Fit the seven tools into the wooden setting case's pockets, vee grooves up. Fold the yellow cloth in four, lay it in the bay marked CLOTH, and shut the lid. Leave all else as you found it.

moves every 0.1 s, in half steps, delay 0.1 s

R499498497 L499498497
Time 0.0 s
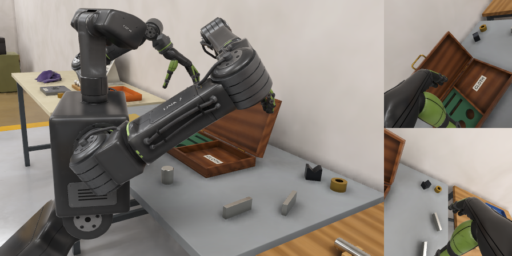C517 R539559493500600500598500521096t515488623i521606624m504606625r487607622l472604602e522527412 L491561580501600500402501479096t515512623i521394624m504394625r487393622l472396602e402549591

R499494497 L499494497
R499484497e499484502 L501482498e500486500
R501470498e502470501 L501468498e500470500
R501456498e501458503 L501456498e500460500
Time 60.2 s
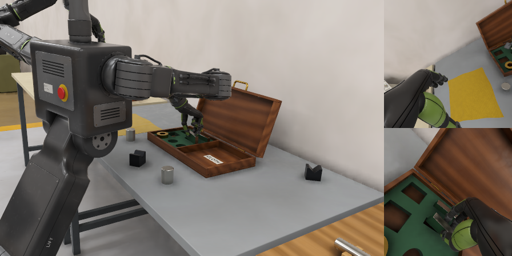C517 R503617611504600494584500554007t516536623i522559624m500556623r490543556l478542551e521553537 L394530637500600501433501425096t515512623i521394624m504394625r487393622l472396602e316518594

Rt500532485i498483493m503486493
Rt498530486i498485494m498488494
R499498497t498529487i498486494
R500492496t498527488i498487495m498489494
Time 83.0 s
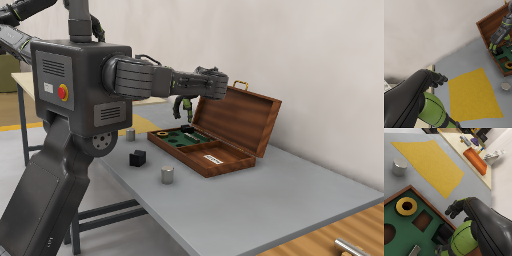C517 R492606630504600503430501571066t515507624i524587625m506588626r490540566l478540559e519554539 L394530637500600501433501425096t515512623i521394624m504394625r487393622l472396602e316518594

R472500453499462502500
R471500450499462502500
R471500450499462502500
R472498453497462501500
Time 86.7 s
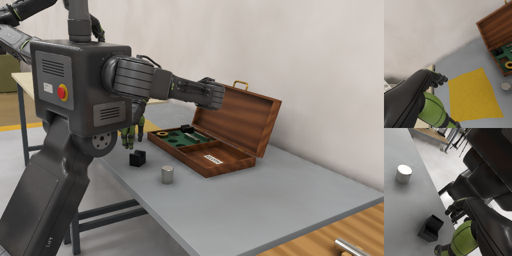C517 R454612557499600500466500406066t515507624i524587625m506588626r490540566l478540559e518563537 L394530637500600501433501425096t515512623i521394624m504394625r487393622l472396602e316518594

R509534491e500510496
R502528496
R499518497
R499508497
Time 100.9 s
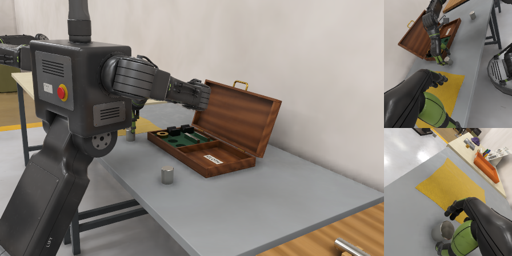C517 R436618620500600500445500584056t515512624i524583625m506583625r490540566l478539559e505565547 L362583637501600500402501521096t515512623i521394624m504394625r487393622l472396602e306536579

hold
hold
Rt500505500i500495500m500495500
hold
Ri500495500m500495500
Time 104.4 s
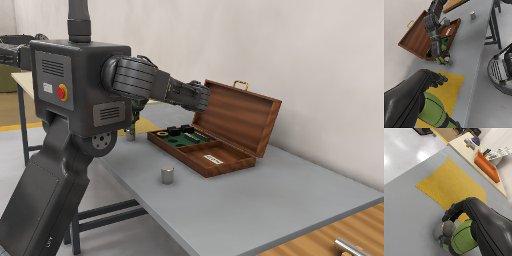C517 R437619620500600500445500583029t515525624i524566625m506572625r490543556l478542551e505566547 L362583637501600500402501521096t515512623i521394624m504394625r487393622l472396602e306536579

R502482496
R504462496t504537485i497480494m500481493
R519436494502504501500t504538484i497480493m500480492
R538420487500512500500t505540483i497479493m499479492
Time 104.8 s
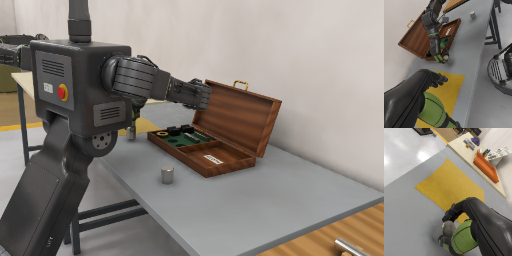C517 R438614620500600500445500584029t515525624i524566625m506572625r489543556l478542551e506564547 L362583637501600500402501521096t515512623i521394624m504394625r487393622l472396602e306536579

R563436480500520500500t505540482
R582462474500528500500i497479492
R594478473500532500500e555488456
R595482471501532498500e555484452
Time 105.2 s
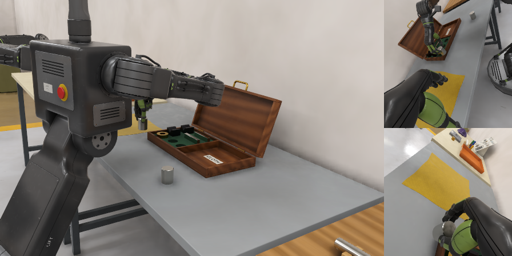C517 R455603614500600500463500593029t515525624i523566625m505572625r489543556l478542551e519558538 L362583637501600500402501521096t515512623i521394624m504394625r487393622l472396602e306536579

R595486471501530498500e549490451
R593488470498530499500e545492449
R593488470498532499500e541492449
R587494474501530498500e535492453
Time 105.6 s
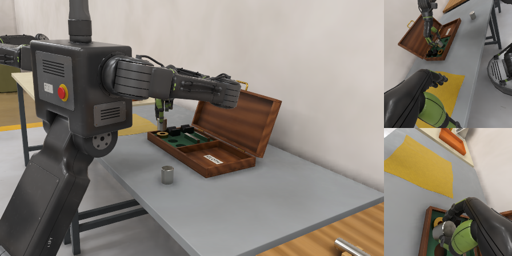C517 R473602609500600500483500599029t515525624i523566625m505572625r489543556l478542551e527557529 L362583637501600500402501521096t515512623i521394624m504394625r487393622l472396602e306536579

R556518481501518498500
R525542490
R504544497
R499528497
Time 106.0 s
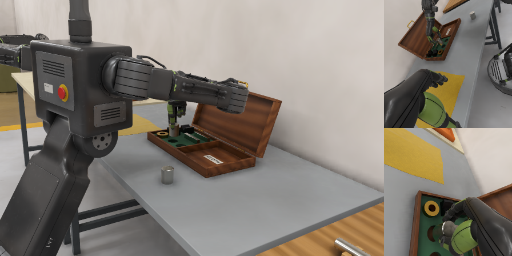C517 R483608606501600500494500600029t515525624i523566625m505572625r489543556l478542551e532559521 L362583637501600500402501521096t515512623i521394624m504394625r487393622l472396602e306536579

R497512496500500500500
hold
hold
hold
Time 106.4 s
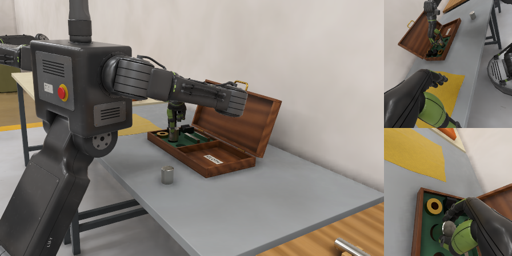C517 R483611606501600500494500600029t515525624i523566625m505572625r489543556l478542551e531561520 L362583637501600500402501521096t515512623i521394624m504394625r487393622l472396602e306536579

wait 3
R499494497
hold
hold
R498498499
R495502502503500499500
R496502500
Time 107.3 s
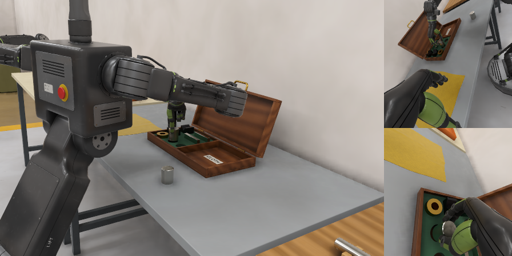C517 R483611606501600500494500600029t515525624i523566625m505572625r489543556l478542551e531561521 L362583637501600500402501521096t515512623i521394624m504394625r487393622l472396602e306536579

hold
R500496496
R500498496
R501502498
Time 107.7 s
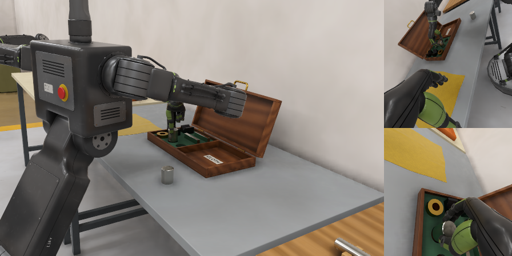C517 R482612606501600501494499600029t515525624i523566625m505572625r489543556l478542551e530562521 L362583637501600500402501521096t515512623i521394624m504394625r487393622l472396602e306536579

R501504498
R499504497
hold
hold
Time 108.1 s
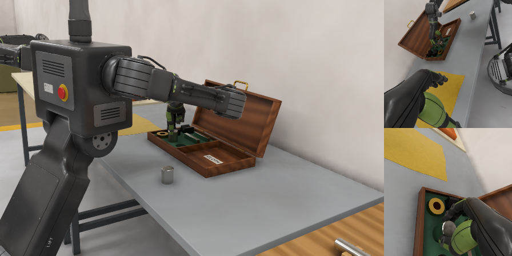C517 R482614606501600501494500600029t515525624i523566625m505572625r489543556l478542551e530563521 L362583637501600500402501521096t515512623i521394624m504394625r487393622l472396602e306536579

hold
R501500498
R501506498
R500510496
R500510496500500500500t503531489i498484495m501484494
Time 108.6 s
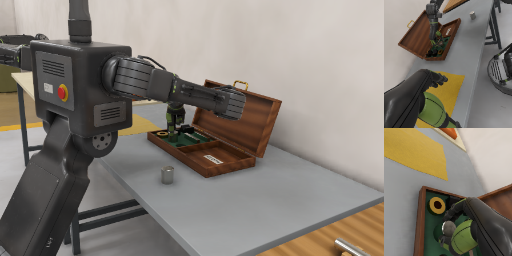C517 R482616606501600500494500600029t515525624i523566625m505572625r489543556l478542551e530564521 L362583637501600500402501521096t515512623i521394624m504394625r487393622l472396602e306536579

Rt501511498i499494499m500494499
R501500498t500499500i500501500m500501500
Rt500497500i500503500m499503500
R499500497t500496500i500505500m500505500
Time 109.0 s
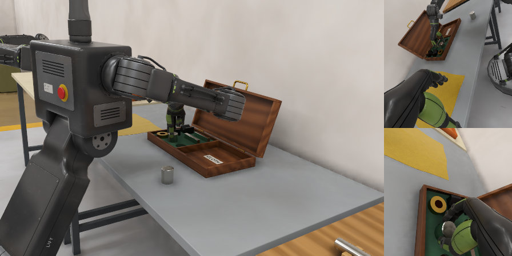C517 R482617606501600501494499600032t514523624i523567626m505573626r489543556l478542551e530565520 L362583637501600500402501521096t515512623i521394624m504394625r487393622l472396602e306536579

Rt501488500i500514500m500513500r500499502l500499501
Rt501489500i500511500m501509500r500498506l501498505
Rt501494500m501502500r500499504l500499504
hold
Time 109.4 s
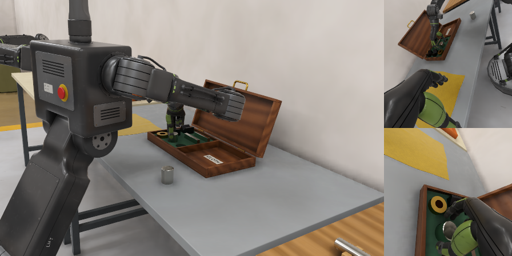C517 R482617606501600500494500600055t515512624i523580626m505584626r490541561l478540555e530565521 L362583637501600500402501521096t515512623i521394624m504394625r487393622l472396602e306536579

Rt500501500m501497500r500500502l500500502
Rt500501500
hold
Rr500500502l501500502
hold
Rr500500502
Rr500500502l500500501
hold
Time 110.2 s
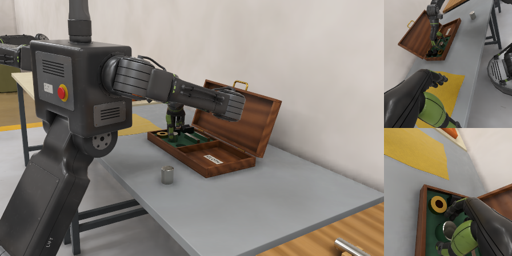C517 R482617606501600500494500600052t515513624i523580625m506581626r490541566l478540559e530565521 L362583637501600500402501521096t515512623i521394624m504394625r487393622l472396602e306536579

Rr500499501
Rl501499501
R501494498
R501478498
R500460496t500498500i500502500m500502500
R501450480500492500500
